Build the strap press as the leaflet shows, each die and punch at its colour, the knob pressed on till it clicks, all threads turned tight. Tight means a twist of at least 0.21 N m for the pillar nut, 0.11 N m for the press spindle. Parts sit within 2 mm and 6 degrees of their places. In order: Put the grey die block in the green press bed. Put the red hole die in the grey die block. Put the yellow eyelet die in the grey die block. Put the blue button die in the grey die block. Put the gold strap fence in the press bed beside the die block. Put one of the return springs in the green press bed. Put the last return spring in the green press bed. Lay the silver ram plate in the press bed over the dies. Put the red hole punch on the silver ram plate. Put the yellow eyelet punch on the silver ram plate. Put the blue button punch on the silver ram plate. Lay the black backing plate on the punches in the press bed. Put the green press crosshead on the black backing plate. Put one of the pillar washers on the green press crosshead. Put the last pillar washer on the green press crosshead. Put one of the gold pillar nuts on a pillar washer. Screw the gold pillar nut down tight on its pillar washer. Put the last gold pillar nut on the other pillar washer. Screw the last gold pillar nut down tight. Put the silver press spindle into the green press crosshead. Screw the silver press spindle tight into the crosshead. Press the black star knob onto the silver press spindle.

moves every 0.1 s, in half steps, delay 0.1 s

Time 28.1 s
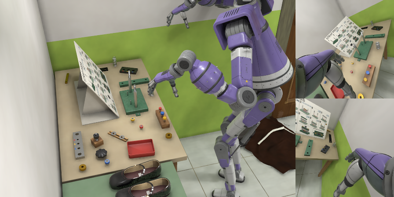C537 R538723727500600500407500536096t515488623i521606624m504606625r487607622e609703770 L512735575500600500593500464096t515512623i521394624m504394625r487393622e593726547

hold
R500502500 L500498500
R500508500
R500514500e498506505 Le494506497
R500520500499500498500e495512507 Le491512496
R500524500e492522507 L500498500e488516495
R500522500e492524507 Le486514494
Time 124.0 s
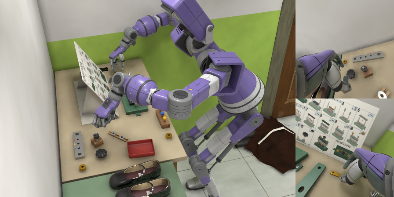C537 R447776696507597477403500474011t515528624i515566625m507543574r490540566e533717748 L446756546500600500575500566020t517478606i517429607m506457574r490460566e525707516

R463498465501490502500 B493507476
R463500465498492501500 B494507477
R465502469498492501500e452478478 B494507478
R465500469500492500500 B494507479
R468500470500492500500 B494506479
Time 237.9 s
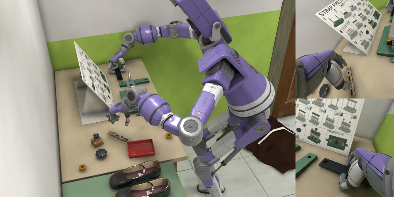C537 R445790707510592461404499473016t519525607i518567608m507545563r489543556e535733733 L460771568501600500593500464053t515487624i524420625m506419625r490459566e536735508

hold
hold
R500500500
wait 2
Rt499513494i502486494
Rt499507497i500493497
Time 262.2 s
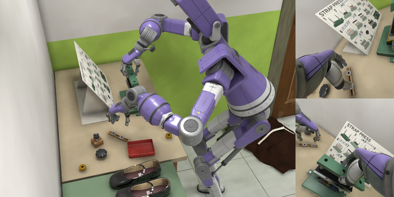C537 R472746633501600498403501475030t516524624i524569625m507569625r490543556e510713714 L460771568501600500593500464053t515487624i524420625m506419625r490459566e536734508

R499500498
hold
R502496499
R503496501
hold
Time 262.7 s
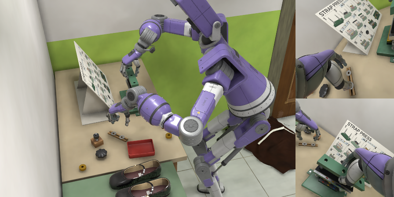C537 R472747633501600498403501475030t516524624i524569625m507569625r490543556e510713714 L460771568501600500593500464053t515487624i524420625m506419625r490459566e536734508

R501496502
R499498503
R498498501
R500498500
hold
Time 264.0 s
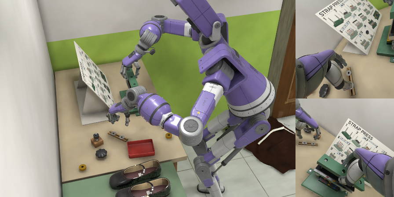C537 R472751633501600498403501475030t516524624i524569625m507569625r490543556e510716714 L460771568501600500593499464053t515487624i524420625m506419625r490459566e536735508

R500520500e503512505
R501512502e503506505
R500504500e501502502
hold
hold
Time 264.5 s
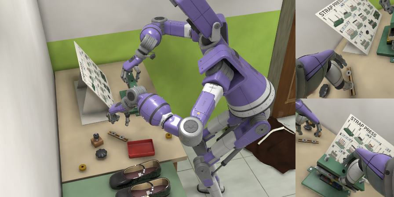C537 R472756633501600498403501475030t516523624i524569625m507569625r490543556e511718715 L460770568500600500593500464053t515487624i524420625m506419625r490459566e536735508

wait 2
Li500498500
Lt500506501i498492501m499509497
Lt500515501i495484501m499526481
Lt500521499i493480499m499534462
Lt501519498i494484497m500526458
Li498491498m500511470
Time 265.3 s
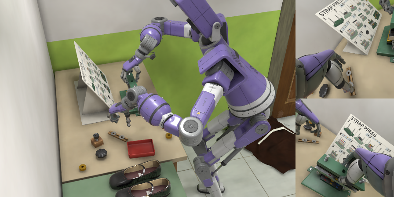C537 R472756633501600498403501475030t516524624i524569625m507569625r490543556e511718715 L460771568501600500593500464062t515501625i519403626m505445606r490459566e536735508

Li498497499m501503485
Lt500501500
hold
hold
R500500500t501513497i499493498m499493498 L497502499501492502500t500490501i500505501
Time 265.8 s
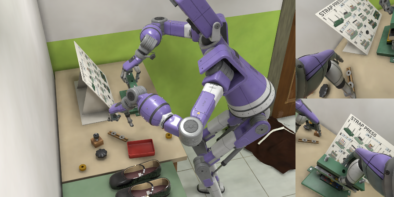C537 R472756633501600498403501475030t516524624i524569625m507569625r490543556e511718715 L460771568501600500593500464072t515512623i515394624m506457575r490459566e536735508

Rt499500500i500499500m500499500 L492504498501484502500t500486502i500510502
Rt500499500i500501500m500501500 L489506497501478502500t500486501i500512501
R501496502t500499500i500502500m500502500 L488508495499474503500i500514495
R505476509500494500500t500499500i500502500m500502500 L487510498499472503500i500512491
R507454517500486500500t500498500i500503500m500503500 L487510498499472503500i500512484
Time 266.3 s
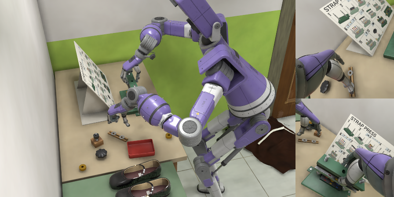C537 R472755634501600498403501474035t515521624i524571625m507571626r490543556e511717715 L457772567499600500598501481047t515496627i515412623m506457575r490459566e535737510

R511454528500476500500t500493500i500508500m500508500r500499504 L486510496499472503500t500501497i501510487
R514464538500468500500i500507500r500497506 L486512496499472503500t500496494i501509492
R515476544500464500500m500505500r500498508 L486514496501472502500t500490486i500503497
R517484543500464500500t500499500 L486514496499472503500t500489483i500503499
R516492542500464500500r500500504e545494542 L486516496499472503500t500490487
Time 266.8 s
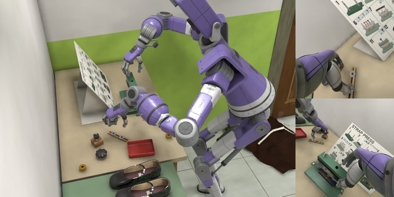C537 R475746643501600498413500450049t515515624i524579626m507579626r490540563e521713727 L453775566497600500600503507032t516488616i516425608m506457575r490459566e532742515

R514496543502464499500e546490539 L489520497499474503500t500497499i500502500
R514496543502466499500r500500502e543496534 L492522498498482501500t500497502i501506498m500500498r500500499
R514498543500464500500e540502528 L495520498498488501500t501497499i500501500m500500499r500500501
R516504542500464500500e539504527 L497516499t501493496i501504499m500500498r500500499
R516502542500464500500 Lt501489495i501507498m500500497r500500497
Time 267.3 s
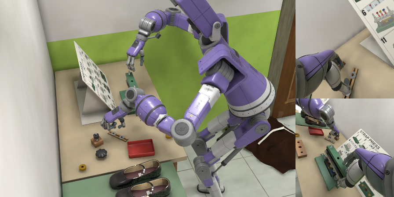C537 R479745654501600499434500425049t515515624i524579626m507579626r490540566e533713736 L451781565495600499597505525022t516480608i517430607m506457574r490460566e530746518

R516502542501464502500 L500500500t500500499i500497501m500500501r500500501
R515506544501464502500 Lr500500502
R514510543500464500500
R516512542500464500500
R516514542502464499500
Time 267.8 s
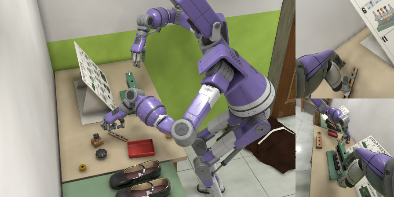C537 R484746665500600499462500407049t515515624i524579626m507579626r490540566e541714740 L451781565495600499597505525022t516479606i517427608m506457574r490459566e530745518

R516518542502464499500
R515522540500464500500
R514528538501466502500
R511534533501474502500
R507534521502484499500
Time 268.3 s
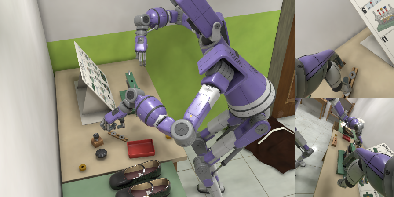C537 R487751675500600500491500400049t515515624i524579626m507579626r490540566e545715742 L451781565495600499597505525022t517479606i517427608m506457574r490459566e530745518

R503520510502492499500
hold
R500500500500500500500
hold
hold
L498518508
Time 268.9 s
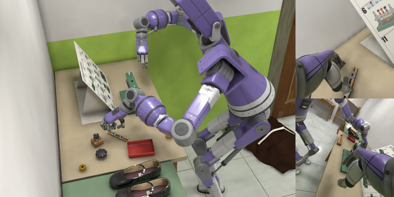C537 R488756677500600500499500400049t515515624i524579626m507579626r490540566e546716742 L451781565495600499597505525022t517479606i517427608m506457574r490459566e530745518

L494536514
L496538514
L498530505t500497500i500503500
L501524502t500495500i500505500
L501520502i500505500
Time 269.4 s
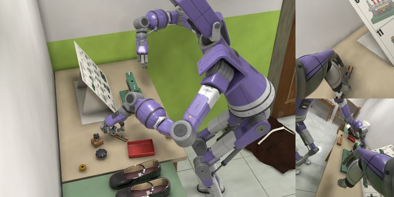C537 R488756677500600500499500400049t515515624i524579626m507579626r490540566e546716742 L450789567495600499597505525019t517477607i517429608m506457574r490459566e530749521

L500512500t501497500i501505500
Li501505500
Lt501499500i501505500
Lt500498500i500505500
Lt500497500i500505500
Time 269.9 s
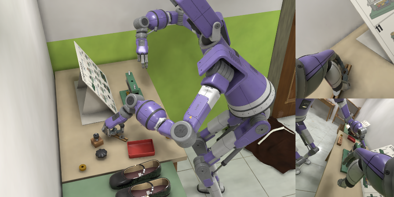C537 R488756677500600500499500400049t515515624i524579626m507579626r490540566e546716742 L450790567495600499597505525012t517473606i518437608m506457574r490459566e531750521

Li500503500
L500502500t500498499i500502498m500500499r500500499
Lt500496498i501505497m500500497r500500497
Lt500495497i501507496
Lm500500497r500500497
Lm500500497r500500497
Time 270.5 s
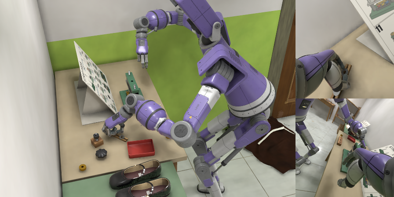C537 R488756677500600500499500400049t515515624i524579626m507579626r490540566e546716742 L450790567495600499597505525011t517472607i518436608m506457571r490459563e530750521

Lm500500497
L498500501m500500497r500500497
L498488501
L501472502m500500497r500499497
L504442507
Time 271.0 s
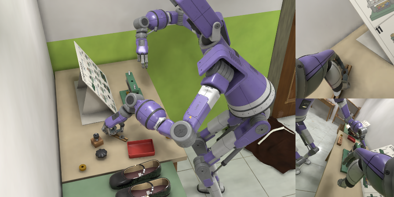C537 R488756677500600500499500400049t515515624i524579626m507579626r490540566e546716742 L450787568495600499597505525011t517472607i518436608m506457567r490459559e530749521

L509422518m500500497r500499497
L516410534e468474508
L526412548e460476519
L533416562m500499499r500499499e454482532
L536426571e449486544
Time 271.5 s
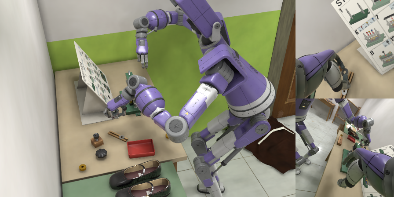C537 R488756677500600500499500400049t515515624i524579626m507579626r490540566e546716742 L456765578494600499597506525011t517472607i518436608m506457564r490458556e521744524

L540436578e445484554
L543442584e443468554
L546448589e438440549
L547456591e437408543
L548468593e441390546
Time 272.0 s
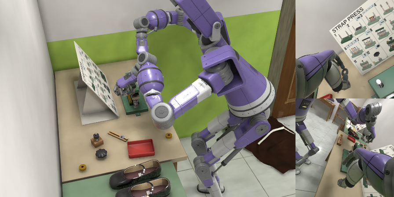C537 R488756677500600500499500400049t515515624i524579626m507579626r490540566e546716742 L467750600494600498597506525011t517472607i518436608m506456563r490457556e506731537

L547480588e451400556
L537498569e468434554
L524512544e483466532
R499500498 L511512521e493486517
Lt500497498i501506497m500499499
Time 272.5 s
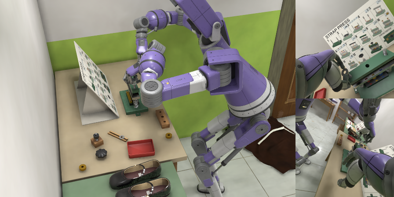C537 R488755677500600500499500400049t515515624i524579626m507579626r490540566e546716742 L476750615495600498597506525011t517472607i518436608m506456563r490457556e498715548

Lt500499498i501504498m500499500
L500500500m500500501r500500502
Lm500501503r500501502
Lt499499499r500501503
Lm500500502
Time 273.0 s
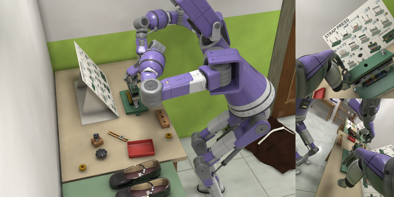C537 R488756677500600500499500400049t515515624i524579626m507579626r490540566e546716742 L476750615495600499597505525011t517472606i518436608m506456565r490458558e498715548

hold
hold
L500504500
L500508500501500497500e500490496
L500508500e500484496
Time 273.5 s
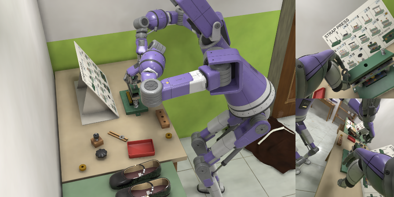C537 R488756677500600500499500400049t515515624i524579626m507579626r490540566e546716742 L476751615496600499597504525012t517472606i518436608m506456566r490458559e498715548

L499508498e501484497
L500508500e501486497
L500508500e501488497
hold
L500502500
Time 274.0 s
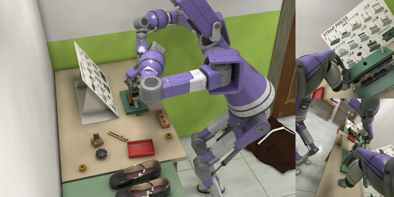C537 R488755677500600500499500400049t515515624i524579626m507579626r490540566e546716742 L476752615496600499597504525012t517472606i518436608m506456566r490458559e499711547

hold
hold
hold
L500512500e500498500
L500522500e500496500
L500522500e500494500
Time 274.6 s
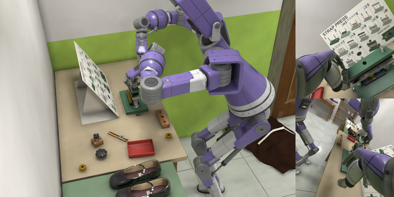C537 R488756677500600500499500400049t515515624i524579626m507579626r490540566e545716742 L476755615496600499597504525012t517472606i518436608m506456566r490458559e499711547

L500516500e501494497
L500508500e501496497
hold
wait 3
Li500502499
Lt500500501i500501500e500488500
